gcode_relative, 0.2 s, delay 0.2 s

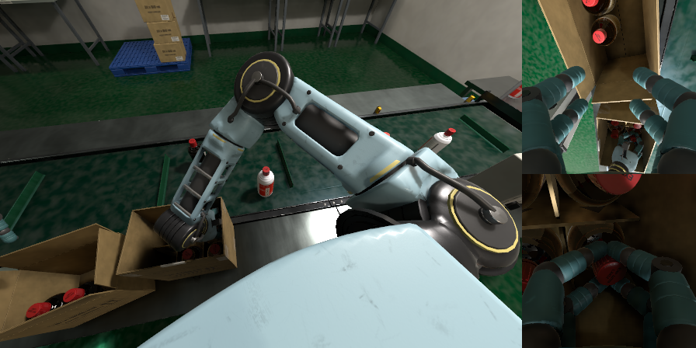R 345 5 924, 25 -23 -94, 90 -30 32, 0, tips 19 -8 130, 19 5 130, -19 7 130, -19 -7 130. L 409 373 1141, -17 1 -98, 93 -34 -17, 44, tips 18 30 131, 19 -30 131, -19 -30 131, -19 30 131. Base. Head -30 56. Camera 115 -33 1482, 48 -28 -83, -50 -87 0

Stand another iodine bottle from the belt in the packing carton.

T1 G91 G1 X0.0 Y0.0 Z0.0 A0.0 B0.0 C0.0 S31.7
T1 M100 (thumb) 0.3 -2.3 0.1
T1 M100 (index) 0.0 5.9 0.2
T1 M100 (middle) 0.0 5.6 0.4
T1 M100 (ring) 0.0 -4.4 -0.2
T2 G91 G1 X0.0 Y0.0 Z0.0 A0.0 B0.0 C0.0 S44.4
